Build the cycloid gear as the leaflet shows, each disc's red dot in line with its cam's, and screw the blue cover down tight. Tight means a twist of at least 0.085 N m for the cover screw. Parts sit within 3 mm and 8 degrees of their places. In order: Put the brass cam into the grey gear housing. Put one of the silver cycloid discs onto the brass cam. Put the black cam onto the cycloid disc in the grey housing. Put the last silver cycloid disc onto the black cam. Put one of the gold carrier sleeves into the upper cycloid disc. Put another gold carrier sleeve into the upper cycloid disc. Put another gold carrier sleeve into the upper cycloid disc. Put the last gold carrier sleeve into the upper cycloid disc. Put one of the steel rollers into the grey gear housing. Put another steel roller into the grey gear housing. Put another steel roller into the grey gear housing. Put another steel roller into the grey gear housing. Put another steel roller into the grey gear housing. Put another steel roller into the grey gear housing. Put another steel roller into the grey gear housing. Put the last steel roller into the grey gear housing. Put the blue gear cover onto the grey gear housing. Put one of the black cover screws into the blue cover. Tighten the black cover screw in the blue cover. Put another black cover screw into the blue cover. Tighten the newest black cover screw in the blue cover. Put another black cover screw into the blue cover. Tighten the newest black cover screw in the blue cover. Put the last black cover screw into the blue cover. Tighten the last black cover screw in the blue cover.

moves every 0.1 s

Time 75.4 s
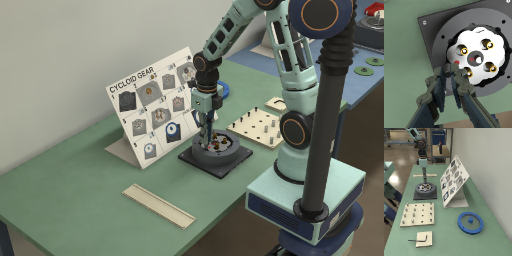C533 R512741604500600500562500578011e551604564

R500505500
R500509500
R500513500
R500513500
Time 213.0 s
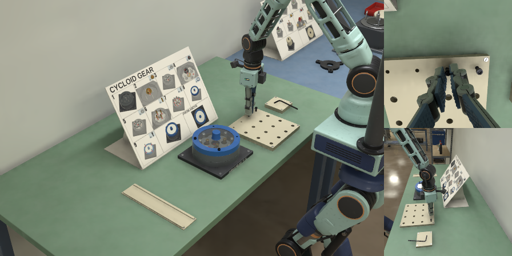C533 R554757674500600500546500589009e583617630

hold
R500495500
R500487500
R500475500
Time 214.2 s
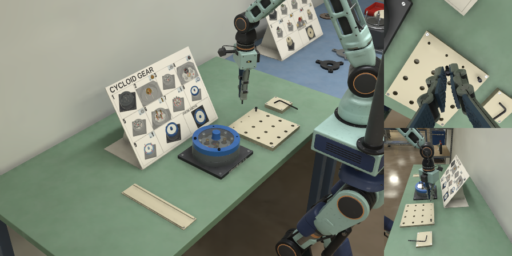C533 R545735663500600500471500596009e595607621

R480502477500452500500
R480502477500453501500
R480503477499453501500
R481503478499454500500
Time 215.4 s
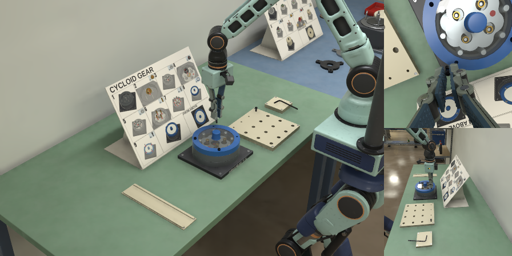C533 R520737635500600501429501429009e587612624

R491501489500479501500
R495501494500488501500
R498500498499495500500
R500500500
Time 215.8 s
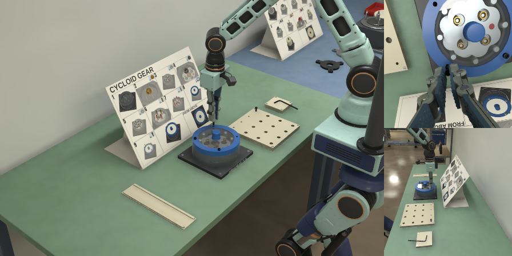C533 R518737633500600500442500419009e586613625

R500500500500500500500
hold
hold
hold
R500504500
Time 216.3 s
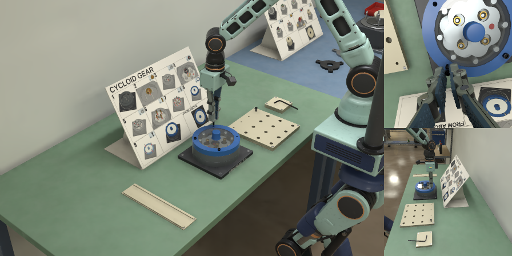C533 R518737633500600500442500419009e586613625

R500508500
hold
hold
hold
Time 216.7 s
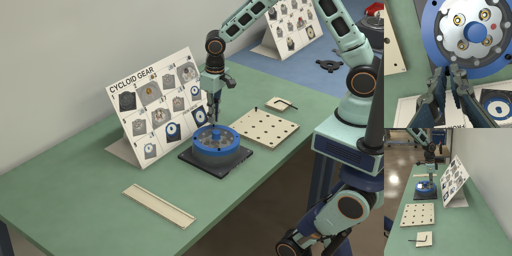C533 R518740633500600500442500419009e585614625

R500500500
R500501500500496500500
R500504500500479500500
R500507500500462500500
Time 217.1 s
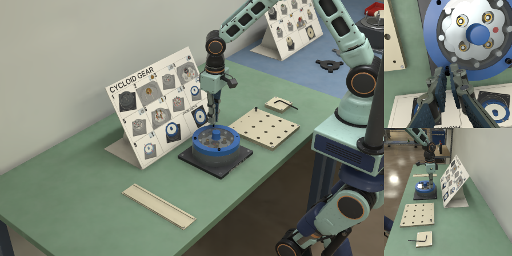C533 R518740633500600501453500412009e585614627

R500507500500460500500e501507524
R500506499500465500500e503511536
R500505499499469500500e506517549
R500503500499477500500e507519547
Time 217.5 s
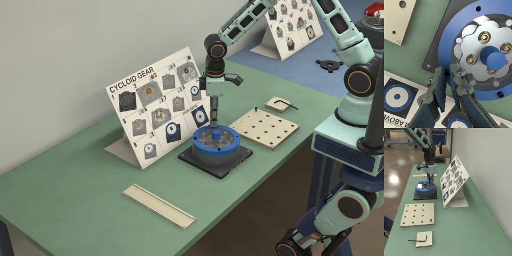C533 R518743633500600501507501400009e586619641

R499502500499488501500e506516534
R499501499499514500500
R500502500499542499500
R500501499500556499500
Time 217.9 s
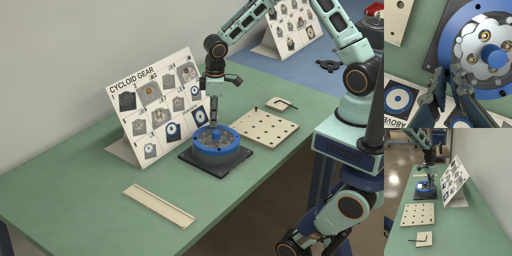C533 R518744633500600500488500401009e587622647

R500501499500559499500
R500501499500560499500
R500501499500559499500
R500501499500560499500
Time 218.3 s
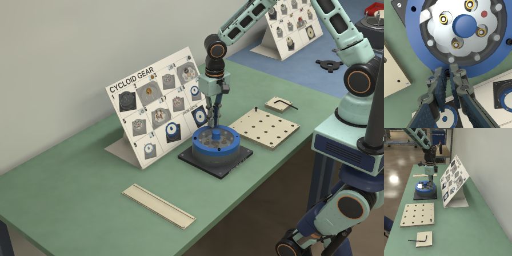C533 R518744633500600500415500448008e585618639

R500501499500559500500
R500501499500561500500
R500501499500560499500
R500501499500559499500
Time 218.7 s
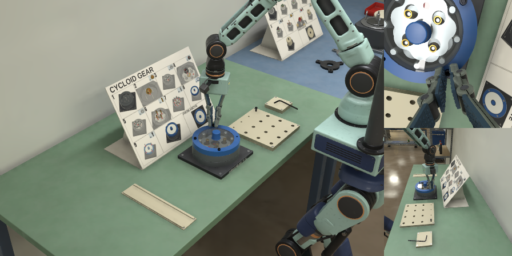C533 R518744633500600500406500533008e584616631

R500501499500560499500
R500501499500559499500
R500501499500560499500
R500501499500560500500
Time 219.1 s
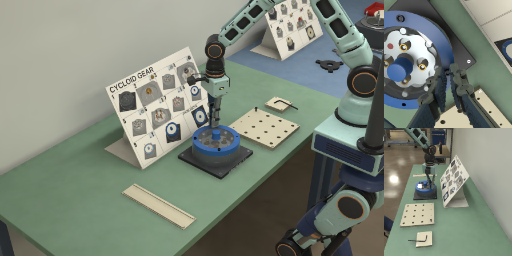C533 R518744633500600500467500595008e582615623

R500501499500559500500
R500501499500559499500
R500501499500559499500
R500501498500560500500
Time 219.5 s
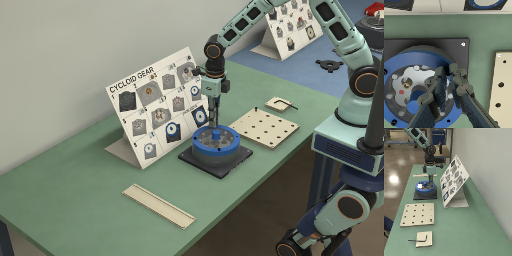C533 R518743633500600500553500585008e581615616

R500501499500559500500
R500501499500560500500
R500501499500559500500
R500501499499559500500
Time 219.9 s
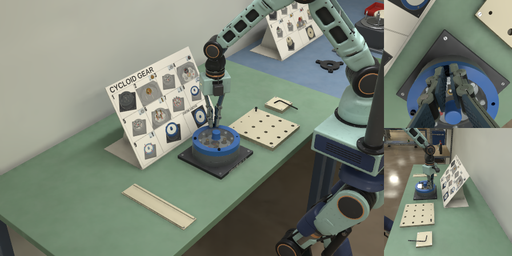C533 R518743632499600500599501512008e579615609

R499501499499559499500
R499501499500559499500
R499501499500560500500
R500501499500560500500
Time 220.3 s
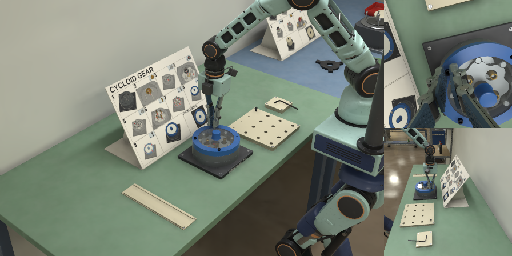C533 R518743632499600499572500430008e577617601

R500502499500559499500
R500502499500559499500
R500502499500560500500
R500502499500560500500
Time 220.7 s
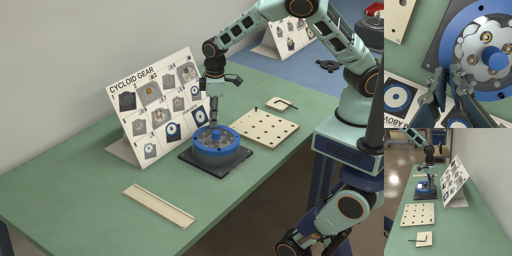C533 R518743632499600499491499400008e575620593

R500502500500558499500e490518468
R500502499500537499500e490518471
R500502499500514499500
R500502499500502500500
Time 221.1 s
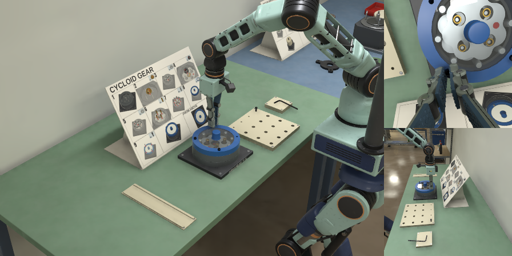C533 R518743632499600499439499421008e572625584

hold
hold
R500501499500475500511
R501501499500451499500
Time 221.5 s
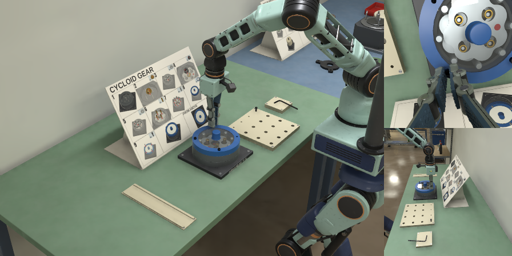C533 R518743632499600499451499413009e573624585

R501501500500443499500
R501501501500442500500
R501499501500443501500
R501499500500444500500
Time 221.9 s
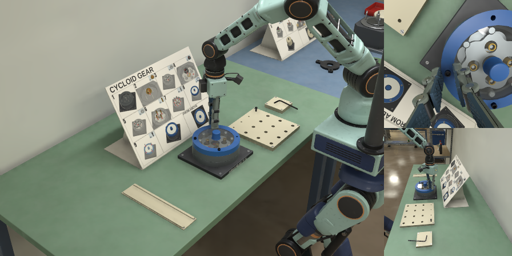C533 R518744632500600500533500406019e575620593

R500500500500444500500
R499500500500445500500
R500500500500444500500
R500500500500444500500
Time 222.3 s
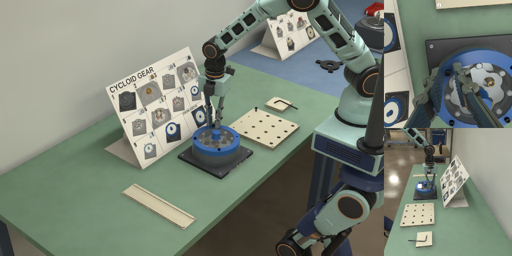C533 R518744632500600500592500461019e577617601

R500500500499444500500
R500499500499445500500e504497514
R500500501500445500500
R500500500500444500500
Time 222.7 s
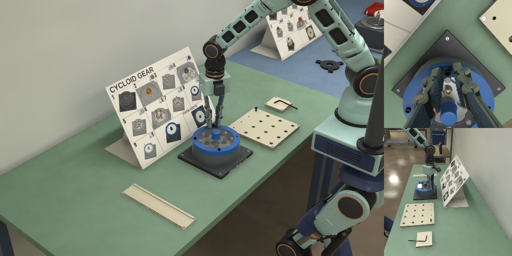C533 R518744633500600500590500543019e579616608

R500500500500444500500
R500500500500445500500
R500500500500444500500
R500500500500444500500
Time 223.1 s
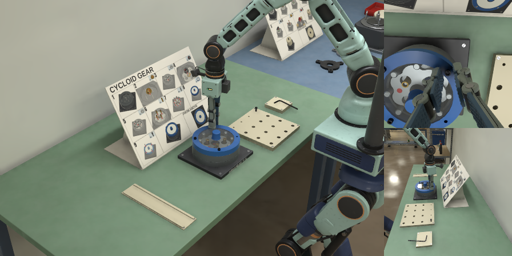C533 R518744633500600500528500596019e581615615

R500500500500444500500
R500500500500444500500
R500500500500444500500
R500501500500445500500
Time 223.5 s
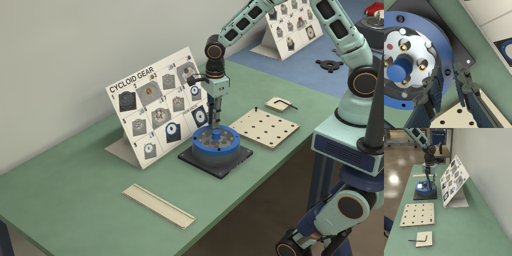C533 R518744633500600501447499585019e582615622

R500501500500445500500
R500500500500445500500
R500500500500445500500e502502514
R500500500500444500500
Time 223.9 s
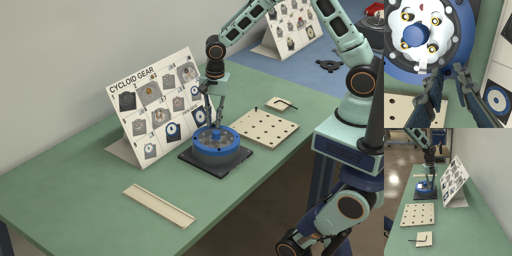C533 R518744633500600501402500518019e583616629

R500500500500444500500
R500500500500444500500
R500500500500445500500
R500500500500445500500
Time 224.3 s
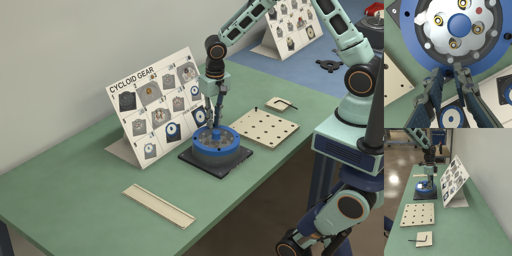C533 R518744633500600501421500438019e585617637

R501501500500445500500
R500501500500444500500
R500501500500444500500
R500500500500448500500e505517532
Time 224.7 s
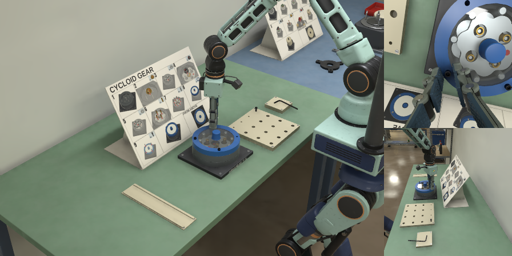C533 R518744633500600501493501400019e586621645

R500500500500468500500
hold
R500500498500499500500
R500500499
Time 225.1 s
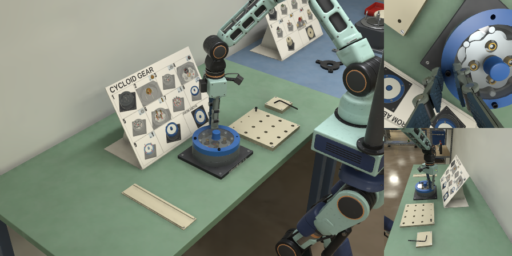C533 R518744633500600501522501402019e587624651

R500500500499500500481
hold
R500500500
hold
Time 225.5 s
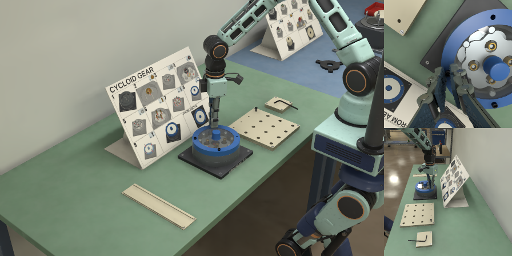C533 R518744633500600501522500402009e587624652

hold
hold
R500500500500504500500e500503504
R500500500500524500500e500502503
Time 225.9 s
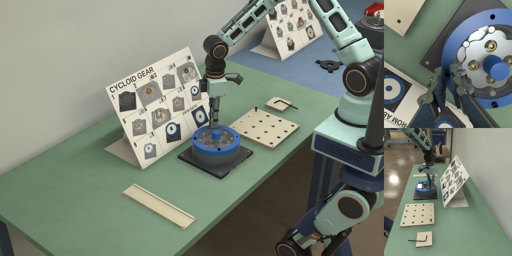C533 R518744633500600501520501402009e587625652

R500500500500546500500
R500500499500557499500
R500500499500560499500
R500500500500559500500
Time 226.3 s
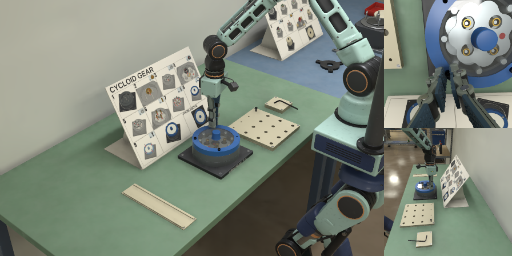C533 R518744633501600500445500416009e586622647

R500500500501560500500
R500500500501559500500
R500500500500559500500
R500500500500560500500
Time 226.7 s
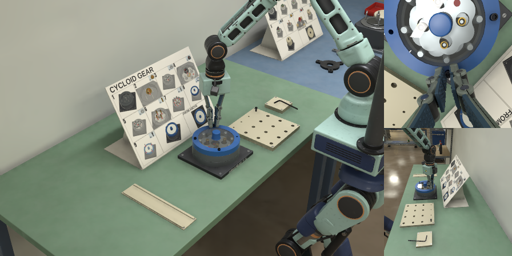C533 R518744633500600500401500490009e585618638

R500500500500560499500
R500500500500560499500
R500500500500560499500
R500500500500560500500
